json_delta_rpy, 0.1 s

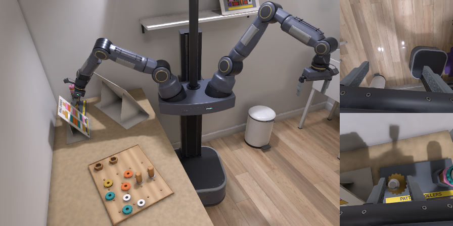R -75 -798 897, 6 -49 -87, -99 -12 0, 42. L 387 497 1120, 0 0 -100, 0 -100 0, 110. Base. Camera 1331 -228 1730, -82 4 -57, 8 100 -5

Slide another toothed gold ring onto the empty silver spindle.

{"right": {"grip": 0.51}}
